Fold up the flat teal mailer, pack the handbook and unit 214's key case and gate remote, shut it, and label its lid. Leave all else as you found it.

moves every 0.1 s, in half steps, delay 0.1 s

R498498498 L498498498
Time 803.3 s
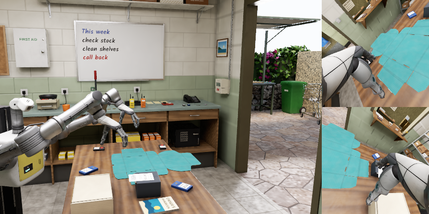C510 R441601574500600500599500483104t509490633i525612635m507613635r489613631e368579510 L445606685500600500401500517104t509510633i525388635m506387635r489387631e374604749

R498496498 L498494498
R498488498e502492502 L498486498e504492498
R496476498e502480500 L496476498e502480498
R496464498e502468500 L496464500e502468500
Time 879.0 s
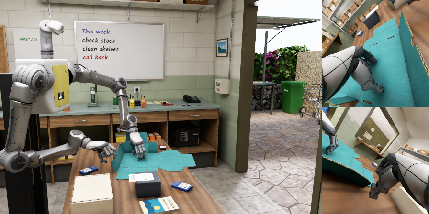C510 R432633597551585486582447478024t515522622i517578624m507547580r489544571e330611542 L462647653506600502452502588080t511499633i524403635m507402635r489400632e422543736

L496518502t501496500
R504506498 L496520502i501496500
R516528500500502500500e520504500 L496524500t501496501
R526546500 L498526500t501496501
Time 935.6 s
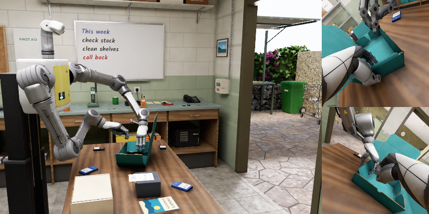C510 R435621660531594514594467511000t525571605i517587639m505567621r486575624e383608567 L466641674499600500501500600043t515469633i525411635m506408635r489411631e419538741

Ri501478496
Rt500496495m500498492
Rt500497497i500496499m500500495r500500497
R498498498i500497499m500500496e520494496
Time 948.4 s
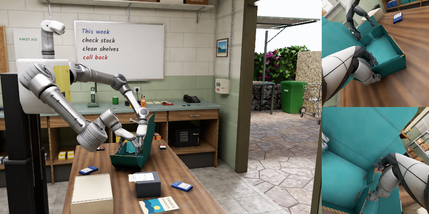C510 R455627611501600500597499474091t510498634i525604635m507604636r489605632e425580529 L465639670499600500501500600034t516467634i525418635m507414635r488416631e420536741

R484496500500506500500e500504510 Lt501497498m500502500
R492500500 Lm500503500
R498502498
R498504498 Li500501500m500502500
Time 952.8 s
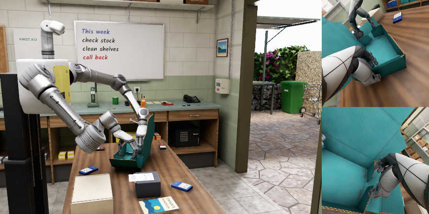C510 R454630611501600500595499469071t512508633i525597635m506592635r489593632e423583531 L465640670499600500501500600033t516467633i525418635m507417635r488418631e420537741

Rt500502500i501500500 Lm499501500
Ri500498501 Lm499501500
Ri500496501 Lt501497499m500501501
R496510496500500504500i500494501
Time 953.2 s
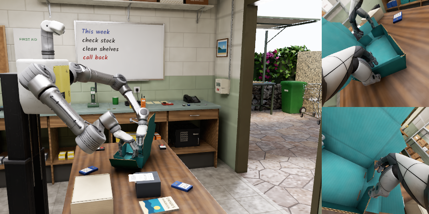C510 R454630611501600500595499469070t512510634i526600635m506592635r489593632e423583531 L465640670499600500501500600033t516467633i525418635m506417635r489418632e420537741

R494516494500500506500i500493500
R494516494i500493500
Lt500498500r500501499
Ri499496501
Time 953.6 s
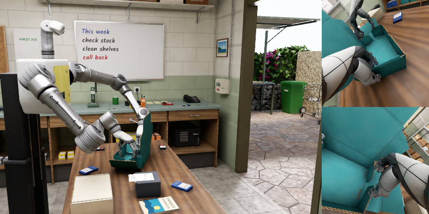C510 R454630611501600500595499469068t512510634i526595635m506592635r489593632e423583530 L465640670500600500501500600033t516467633i525418635m507417636r488418632e420537741

R496512496500500506500i499496501 Lr500501499
Ri499496501
Ri499496501 Lm499500499r500501500
hold
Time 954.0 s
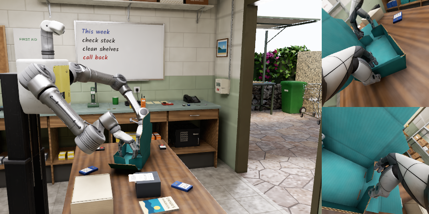C510 R454630611501600500595499469067t512510634i525593635m506592635r489593632e423583530 L465640670499600500501500600033t516467634i525418635m507417636r488418631e420537741

hold
Ri500496500
Lm500501500
hold
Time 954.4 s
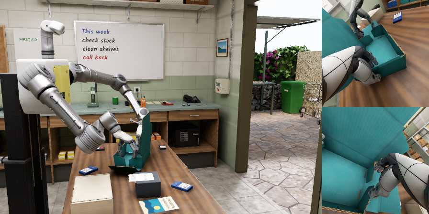C510 R454630611501600500595499469067t512510634i525593636m506592635r489593632e423583530 L465640670499600500501500600033t516467634i525418635m506417635r488418631e420537741

Lm501501500r500501501
hold
Ri499496500
hold
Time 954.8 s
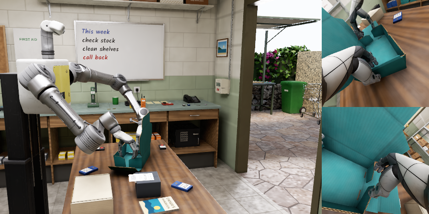C510 R454631611501600500595499469066t512510634i525592635m506592635r489593632e423583530 L465640670500600500501500600033t516467634i525418635m507417635r489418632e420536741

hold
hold
Lt500498499
Lr500501499
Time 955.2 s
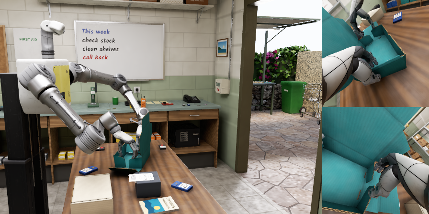C510 R454631611501600500595499469066t512510634i525592635m506592635r489593632e423583530 L465640670500600500501500600033t516467634i525418635m507417635r489418632e420536741

R498506494504500516500
R502502494508500530500
R502502494506500528500
Ri500497501
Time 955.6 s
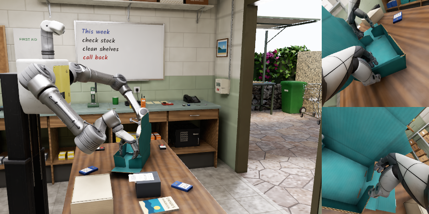C510 R454630611490599504595511469066t512510634i525591635m506592635r489593632e423583529 L465640670500600500501500600033t516467633i525418635m507417635r488418631e420537741

R494508492500490506500i500498501 Lm499501500
R494510490500480504500 Lt500498500
R494512490500482502500
R492512494498492498500i499499501e502494490 Lr500500501
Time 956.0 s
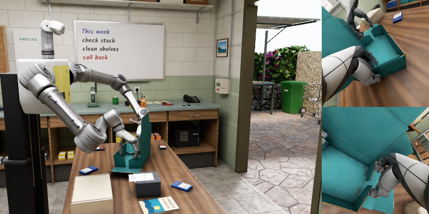C510 R454629610488599503597512478066t512510634i525591636m506592635r489593632e423581526 L465640670499600500501500600033t516467633i525418635m506417635r489418631e420536741

R492514496498498496500
R492514498498500498500
R492514496498500500500
R494514496498500498500i500499500 Lm501500500r500501499
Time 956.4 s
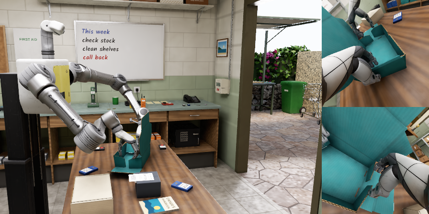C510 R454630610494600502598507479066t512510634i524591636m506592635r489593632e424581525 L465640671500600500501500600033t516467634i525418635m506417635r489418632e420536741

Ri500499500
Ri500500499
hold
hold
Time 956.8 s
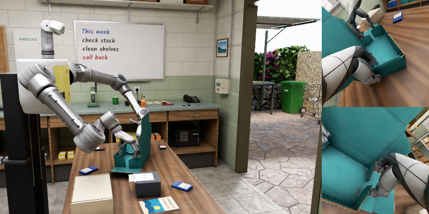C510 R454630610496600502598505479065t512511634i525591635m506592635r489593632e423581525 L465640670499600500501500600034t516467634i525418635m507417635r489418631e420536741

hold
Ri500501501
Rt500498501
Lm499501500
Rt500498500 Lr500500501
hold
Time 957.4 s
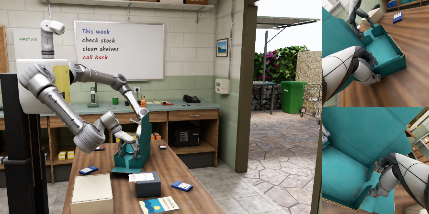C510 R454630610495600502598505479065t512510634i525592636m506592635r489593632e423581526 L465640670500600500501500600034t516468634i525418635m507417635r489418631e420536741

hold
Rt500500499
Rt500501500i500501500
hold
Lm501500500r500501499
Ri500502500
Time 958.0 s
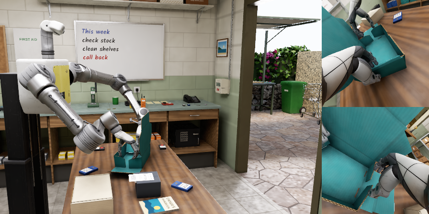C510 R454630610496600502598504479067t512509634i525592635m506592635r489593632e423581526 L465640670500600500501500600034t516468634i525418635m506417635r489418632e420536741

hold
hold
Rt500501500
hold
Ri500501501
Lm499501500r500501500
hold
Ri500502501
hold
Ri500502500
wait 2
Rt500499500 Lm500501500r500501501
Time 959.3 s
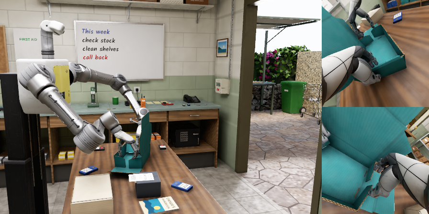C510 R454630610496600502598504479066t512510634i525592635m506592635r489593632e423581526 L465640670499600500501500600034t516468634i525418635m506417635r489418631e420537741

Ri500502500
hold
hold
Lm501500500
Ri500503500 Lr500501499
hold
Lr500500499
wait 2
Ri500503501 Lm499500500
Lr500501500
hold
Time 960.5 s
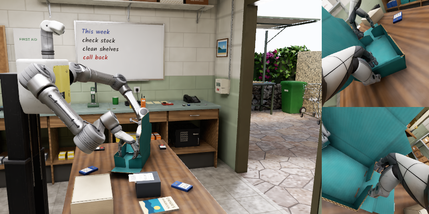C510 R454630610496600502598505479066t512510634i525592635m506592635r489593632e423581526 L465640670499600500501500600034t516468634i525418635m507417635r489418631e420536741

Lm500501500
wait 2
L500500500500502500500t499503500i499501501r500500501
L498502502500506500500i499504501m499500500
L498502504500506500500
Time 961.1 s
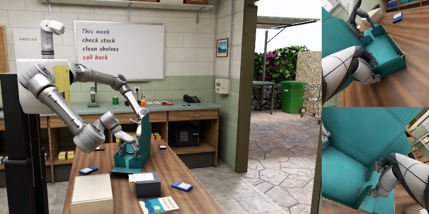C510 R454630610496600502598504479067t512509634i525592636m506592635r489593632e423581526 L465640671500600500501500600034t516468634i525418635m507417635r489418631e420537741

L498504504500506500500t500502500i500501500m500501500r500501500
L498504504500506500500t500494499i500504499m501502500r500502499
L498502504502506500500t500494499
L500502504502506498500t500495499
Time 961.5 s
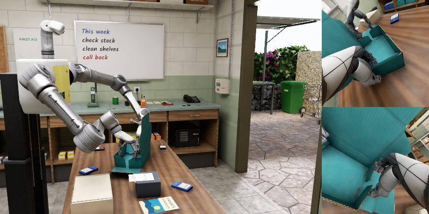C510 R454630610496600502598504479067t512509634i525592636m506592635r489593632e423581526 L465640671500600499506501600035t515470634i524420636m506417635r489418632e420538740

L500502504500506498500t500497499m500502499
Ri500503500 L498500502500504500500t500498500
Lt499499500m500502500
Lt499499500
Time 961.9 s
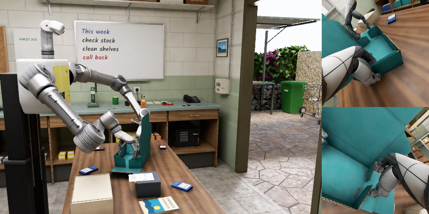C510 R454630610496600502598504479067t512509634i525592636m506592635r489593632e423581526 L465641672500600500510500600028t516464633i525421635m507419635r489419631e420538740

Lt499499500i500504499
Rt500501500 Lt499499500
Lt499499500
Lt499499500i500504500m500502500
Ri501504499 Lt499499500
Lt499499500
Li500505499m500502499
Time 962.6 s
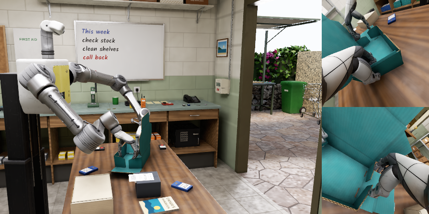C510 R454630610496600502598504479067t512509634i525592635m506592635r489593632e423581526 L465641672500600500510500600026t516463633i525421635m507420635r489419631e420538740

Lt499499499m500503499
Ri500502501 Lt499499499
Lt499499500
Lt499500500
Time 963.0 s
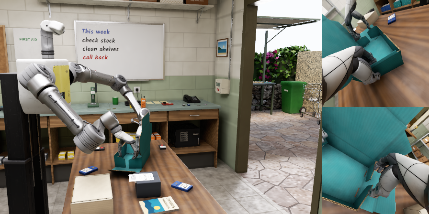C510 R454630610496600502598505479067t512510634i525593635m506592635r489593632e423581526 L465641672500600500510500600024t517462632i525422635m507421635r489419631e420538740

Ri500502501 L500498498t499500500
L498498496t499500500
L498498496t499499500
Ri500502501 Lt500497500i499505500
Lt500496499r500501500
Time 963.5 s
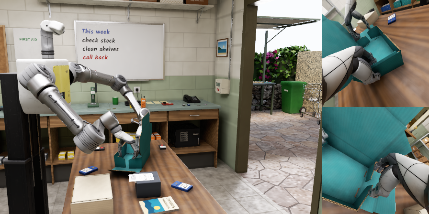C510 R454630610496600502598504479066t512510634i525592635m506592635r489593632e423581526 L465641672500600500510500600024t516463633i525423635m507422635r489419631e420538740

Lt500494498i500506499m500502500
L500500498t500493498i500507499m500503500
Lt500492497i500507498r500501500
Lt500491497i499508498m500503499
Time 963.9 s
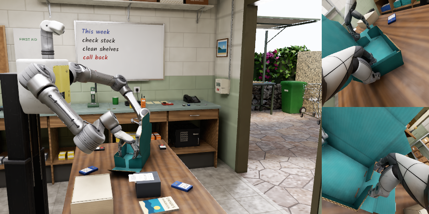C510 R454630610496600502598504479066t512510634i525592636m506592635r489593632e423581526 L465641672500600500510500600021t517461633i525425635m507423635r489420631e421538740

Lt500489497m500503499r500501500
Lt500489496i499508498r500502500
Ri500503500 Lt500488496i499509498m500503499
L498498496t500487495m499504499r500502500
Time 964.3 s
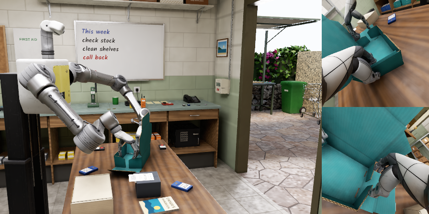C510 R454630610496600502598504479066t512510634i525592636m506592635r489593632e423581526 L465641672500600500510500600020t517461633i525425635m507424635r489422631e421538740

Lt500486495i499510498r500502500
Ri500502499 Lt501485494r500502500
Lt501483494i499511497m500504499r500502500
Lt501482493i499511497r500502500
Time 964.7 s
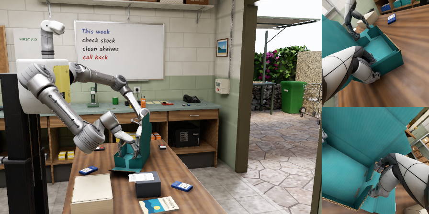C510 R454630610496600502598504479066t512510634i525592635m506592635r489593632e423581526 L465641672500600500510500600018t517460632i524427635m506425635r489424631e421538740

Lt501482493i499512497m500504499r500502500
Ri501502501 Lt501480493m500505499r500503500
Lt501479492i499512497
Lt501478491i499513496m500505499r500503499
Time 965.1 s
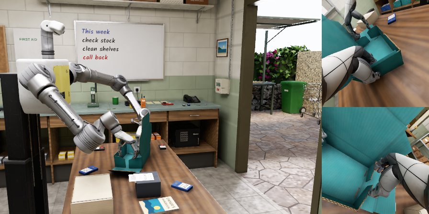C510 R454630610496600502598505479066t512510634i525593635m506592635r489593632e423581526 L465641672500600500510500600017t517460633i525428635m506426635r489426631e421538740

Lt501477490i499514496m500505498r500503499
Ri500502501 Lt501476489i499515495m500506498
Lt501475489
Lt501474488i498515495m500506498
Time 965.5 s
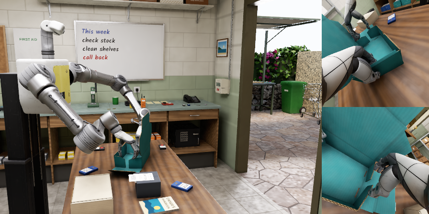C510 R454630610496600502598504479066t512510634i525592635m506592635r489593632e423581525 L465641672500600500510500600015t517459632i525429635m507427634r489427631e421538740

Lt502474488i498516495r500503499
Ri501502500 Lt502473487m500506498
L500498496t502472487i498517495m500507498
L500498498t502471486i498517494
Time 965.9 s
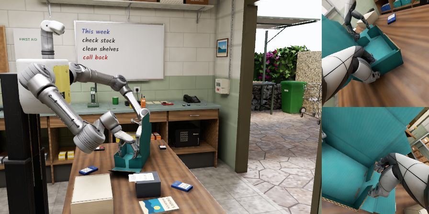C510 R454630610496600502598504479066t512510634i525592636m506592635r489593632e423581525 L465641672500600500510500600014t517458632i525429635m507427634r489427630e421538740

Lt502472487
L500498498t501472487
Lt501473487r500503500
R496500496 Lt501473487i498518494
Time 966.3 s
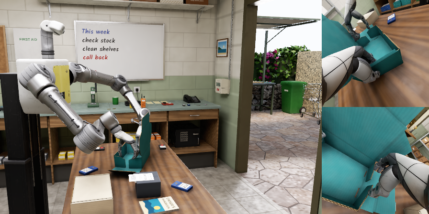C510 R454630610496600502598504479066t512510634i525592635m506592635r489593632e423581525 L465641672500600500510500599012t518457632i525429635m507427635r489427631e420538740

R496482496 Lt501474487r500504499
R492458510500496500500 Lt501474487r500505499
R476440540502492490500i500499500e522488534 L498498498t501475487
R463446568502488482500i500498500e525494560 Lt500475488m499508497
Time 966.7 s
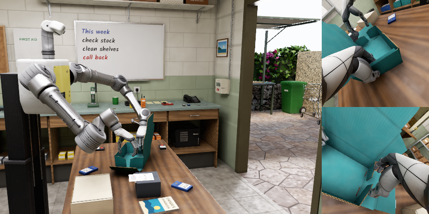C510 R453625611496600502598504481067t512510634i525594636m506592635r489593632e424580526 L466641672500600500510500599011t518456631i525429635m507427635r489428631e420538740

R457470588502486478500e517506578 L496500500t500476488r500505499
R459492596504484478500e507512586 Lt500476488
R459500598504484478500e503510588 L498502498t500476488
R459502596504486478500e499508588 Lt500476488i498519493m500507497
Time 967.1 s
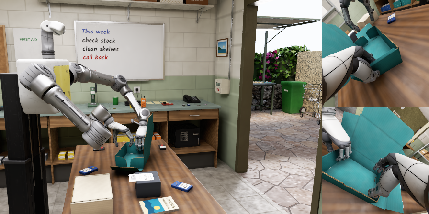C510 R445619630512599504599489491066t512510634i525592636m506592635r489593632e427581541 L465642672500600500510500599011t518455631i525429635m506428635r489428631e420538740

R459502596504486480500e495506588 Lt499476488r500505499
R459502596504484480500e493502588 Lt499477489
R461502596506484478500e489498588 Lt499477489
R469502576504488482500e489498570 Lt499477489
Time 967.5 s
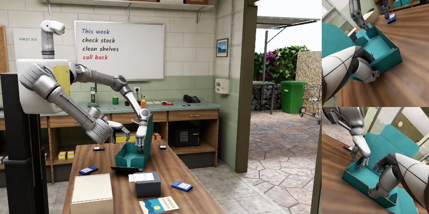C510 R437620651526596508596473501066t512510634i525592636m506592635r489593632e426582560 L465642672500600500510500600010t518455631i525429635m507428634r489429631e420538740

R480500538e492498536 Lt499477489
R492498508502498498500 Lt499477489r500505498
R498498496 Lt499477489
Lt499477489
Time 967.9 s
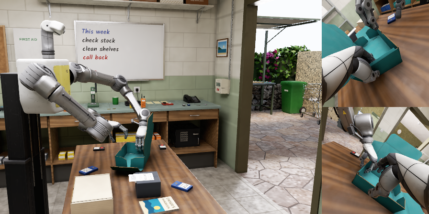C510 R434620659532594510594467505066t512510634i525592636m506592635r489593632e424582570 L465642672500600500510500600010t518455631i525429635m507428634r489429631e421538740

Rt500502500i500503500 Lt498477489r500504499
Rt503521502i500513499m500510501r500503500 Lt498477489
Rt509552496i502538489m500534499r498518499 Lt498477489
Rt514575480i503549478m499557487r496542491 Lt498476489i497519493m500508498
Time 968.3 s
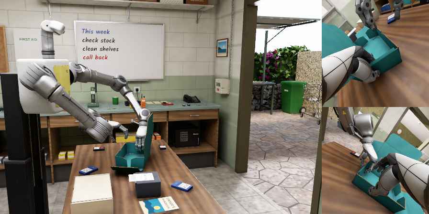C510 R434620659532594511594468505063t514521635i525601635m506598636r489595632e424582570 L465642672500600500510500600010t518455631i525429635m507428634r489429631e420538740

Rt516575464i502540478m498558476r494548483 Lt498476489
Rt510547470i501522484m498533482r495537481 Lt498476489
Rt505521483i500510491m499514489 Lt498477489r500505499
Rt500502498i500504496m500504496r498510491 Lt498477489i499520493
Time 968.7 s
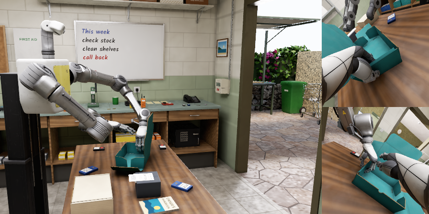C510 R434620659532594511594468505037t530601605i528649611m505660616r483647614e424582570 L465642672500600500510500599010t518455631i524429635m507428635r489429631e420538740

Rt499495502i494482515m499483512r499499501 Lt497477489
Rt497480501i490447529m499434521r501461518 Lt497477489
Rt495462491i491415525m501395491r505409506 Lt497477489
Rt494453483i496426510m503410454r507401461 Lt497477489i497519493r500505498
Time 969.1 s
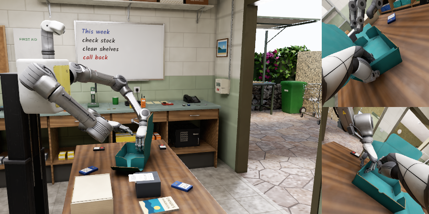C510 R434620659532594511594468505009t528592605i520617633m504617635r482627625e424582570 L465642672500600500510500599009t518455631i526430635m507429635r488429631e421538740

Rt496465482i501450498m501453450r506438445 Lt497477489
Rm500489471r503481460 Lt497477489
Rt500495497i500492498m501499492 Lt497477489
Rt500498499m501500496r500499495 Lt496477490
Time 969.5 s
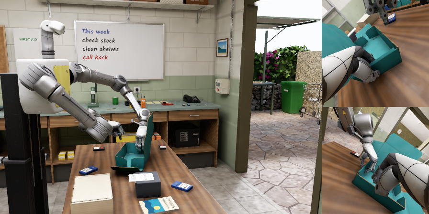C510 R434620659532594511594468504000t523550587i519554635m506547583r489544576e424582570 L465642672500600500510500599009t518455631i525430635m507429635r488429631e420538740

R510502510t500498499i500498499r500500496 Lt496477490
R534508536502496500500m500500498 Lt496478490
R551516551502494500500 Lt496477489
R548522547502494500500i500499500e508482528 Lt496477489
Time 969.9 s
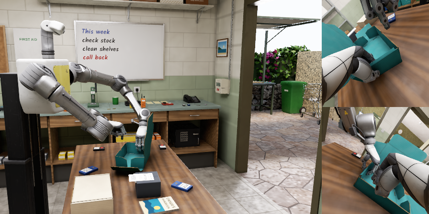C510 R439622664531594512594468506000t523548587i519552634m507547580r489543571e424581571 L465642672500600500510500599009t518455632i525430635m507429635r488429631e421538740

R534528536i500498500e504488524 Lt496478489r501505499
R518532518i500499500 Lt495478490m499507497
R506528506i500501500 Lt495478490
Lt495478490
